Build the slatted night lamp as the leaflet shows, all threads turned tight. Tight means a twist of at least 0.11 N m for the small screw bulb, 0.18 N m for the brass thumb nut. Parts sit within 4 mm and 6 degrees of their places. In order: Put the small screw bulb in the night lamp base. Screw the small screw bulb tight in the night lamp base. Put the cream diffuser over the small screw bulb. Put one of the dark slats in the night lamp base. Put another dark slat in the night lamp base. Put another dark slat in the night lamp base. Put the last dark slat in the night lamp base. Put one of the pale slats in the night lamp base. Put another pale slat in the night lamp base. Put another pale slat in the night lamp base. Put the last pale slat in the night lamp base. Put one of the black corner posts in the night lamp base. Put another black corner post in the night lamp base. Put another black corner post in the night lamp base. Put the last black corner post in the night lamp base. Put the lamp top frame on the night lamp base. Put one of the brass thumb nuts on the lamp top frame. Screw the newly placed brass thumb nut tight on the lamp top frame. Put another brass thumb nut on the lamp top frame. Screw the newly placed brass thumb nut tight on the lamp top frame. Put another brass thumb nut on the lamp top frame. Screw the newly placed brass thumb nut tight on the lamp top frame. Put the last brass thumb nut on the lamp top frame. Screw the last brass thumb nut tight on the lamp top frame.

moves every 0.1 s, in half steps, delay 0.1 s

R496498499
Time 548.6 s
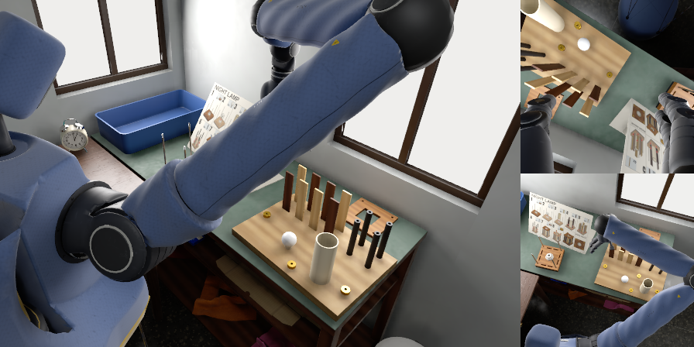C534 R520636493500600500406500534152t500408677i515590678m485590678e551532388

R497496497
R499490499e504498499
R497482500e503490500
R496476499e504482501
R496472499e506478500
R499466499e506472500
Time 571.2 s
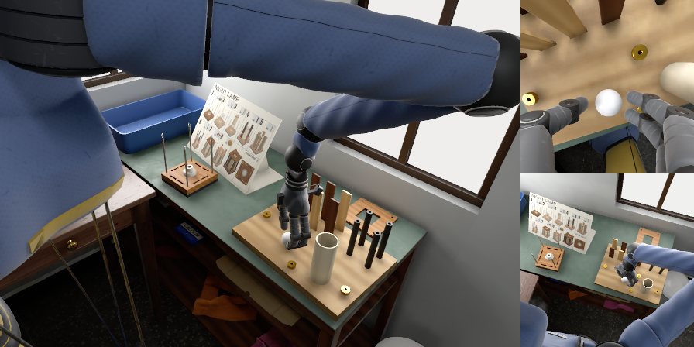C534 R532696457500600500532500405057t500459676i515539678m485539678e582546385

R497508497
hold
hold
hold
Rt500504500i500496500m500496500
hold
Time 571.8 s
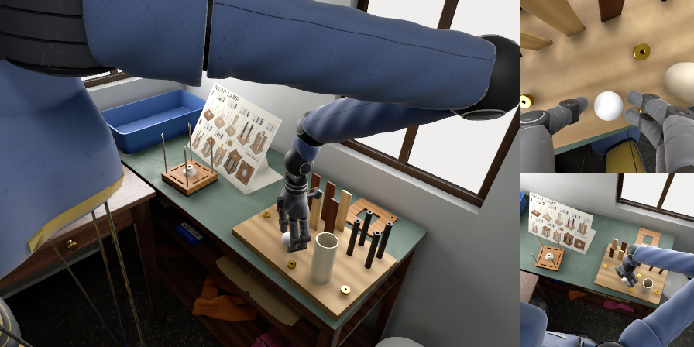C534 R532698457500600500532500405056t500460676i515538678m485538678e582547385

Rt500504500i500496500m500496500
Rt500504500i500496500m500496500
Rt500504500i500496500m500496500
Rt500504500i500496500m500496500
Rt500504500i500496500m500496500
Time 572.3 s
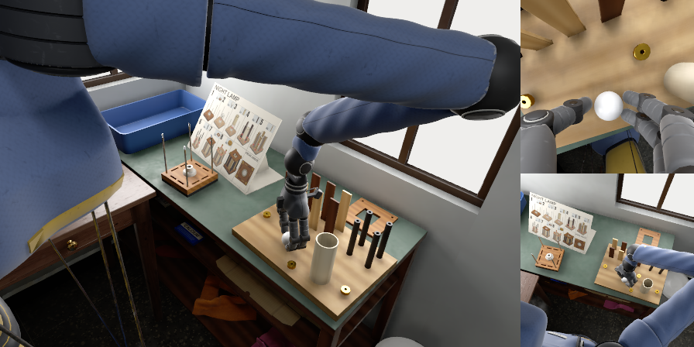C534 R532698457500600500532500405044t500466676i515532678m485532678e582547385

Rt500504500i500496500m500496500
Rt500504500i500496500m500496500
Rt500499500i500496500m500501500
Rt500502500i500499500m500499500
Rt500507498i500497499m500496499
Rt500510498i500496499m500494499
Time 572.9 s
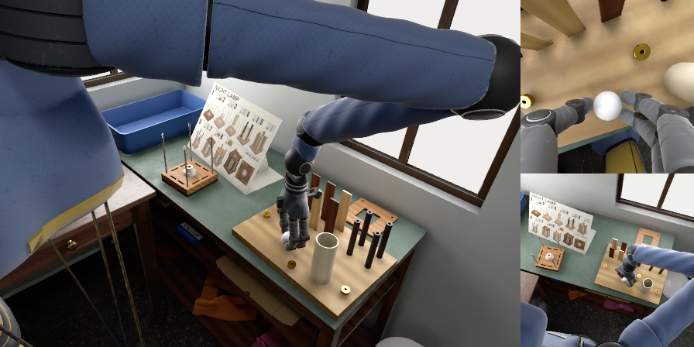C534 R532698457500600500532500405038t500468677i515528678m485530678e582547385

Rt500508498i500495499
R497486500t500508498i500494499m500493499
R496470499
R497460497i500493498
R497458497m500493498
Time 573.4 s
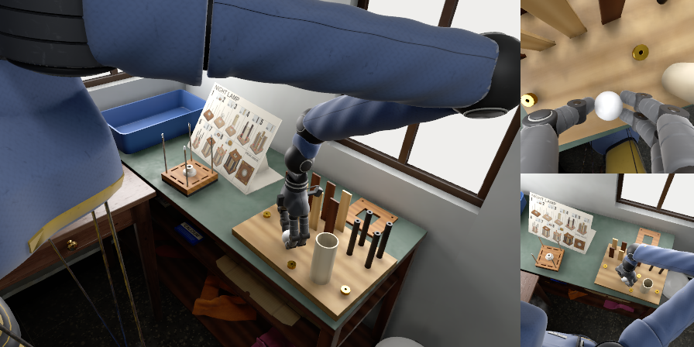C534 R532695457500600500532500405036t500470676i515528678m485529678e583545383

R497466500
Rt500509498m500492498
hold
Rt500509497
Ri500493498
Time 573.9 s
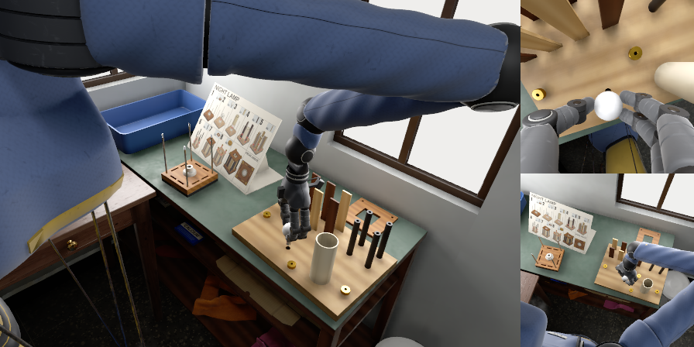C534 R532690457500600500532500405035t500470677i515528678m485529678e583543382

R487492510500496500500t500510497
R469484526500486500500m500492498
R449474551500472500500i500492498e491488566
R428464572500462500500m500491498e482486595
R414458585500454500500e473484611
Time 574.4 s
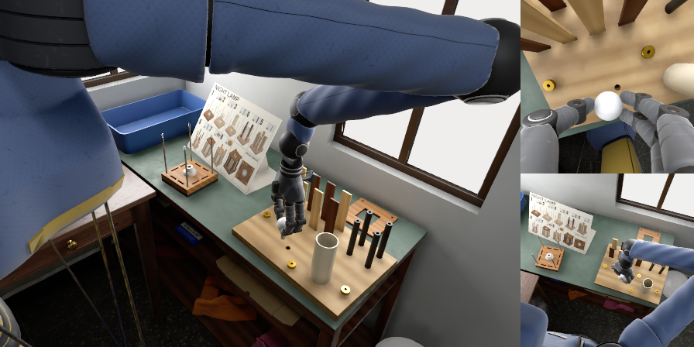C534 R526687462500600500542500409035t500471676i515528678m485529678e582542391

R410458586500452500500t500511497e466480616
R410456586500452500500i500491498
R409454588500450500500
R409456588500452500500
R410456589500452500500e445476608
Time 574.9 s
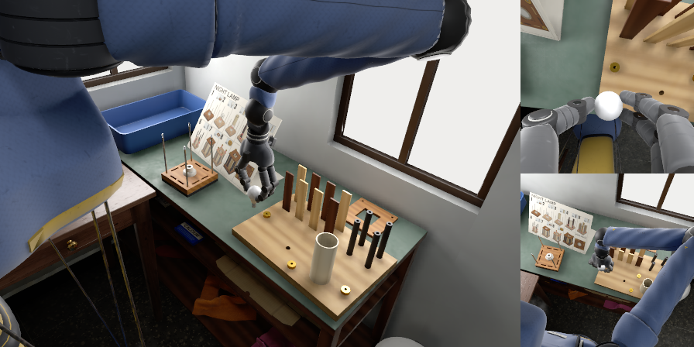C534 R500675489500600500581500441035t500471676i515528678m485529678e569535429

R410458589502452501500e441468602
R410456589502452501500e440470598
R409454588500452500500e431472596
R412456588500452500500e428470591
R410460586500450500500
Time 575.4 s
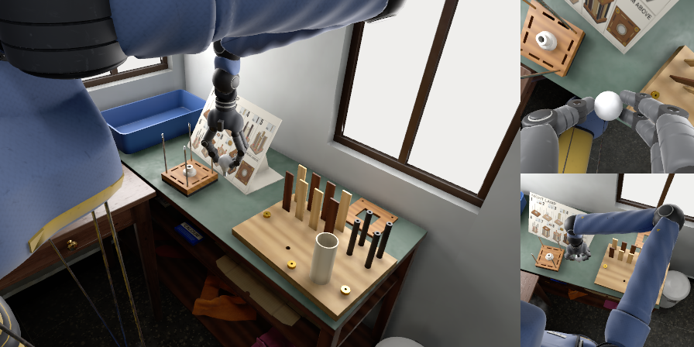C534 R479664511499600500598501478035t500471676i515528678m485529678e554528452

R409454591502450501500
R408462589502450501500
R406468591502446501500
R414500582502452501500
R431546568503466500500
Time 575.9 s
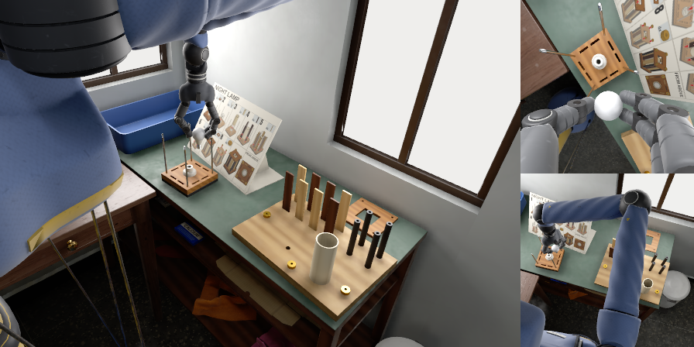C534 R452655538499600499595502531035t500471676i515528678m485529678e525521479

R454586545503480500500
R480608517
R497602500
R502574494
R501542496503500500500
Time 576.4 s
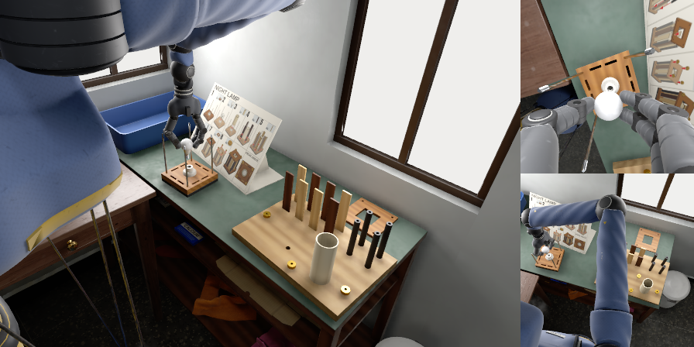C534 R444678547499600499590502543035t500471676i515528678m485529678e514537485

hold
R498500499
hold
hold
hold
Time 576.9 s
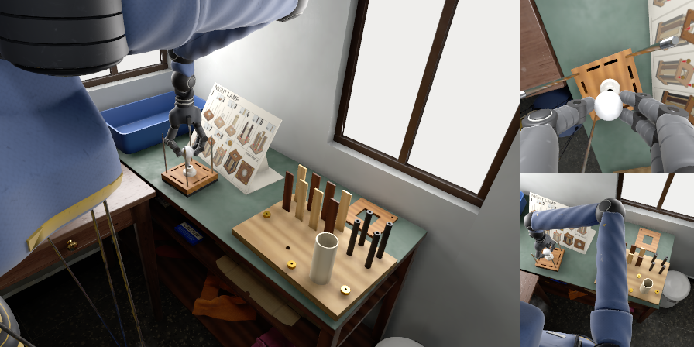C534 R444681546499600500590501543035t500471676i515528678m485529678e514538485

hold
R498500499
hold
R498498499
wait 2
R497498500
R500498503
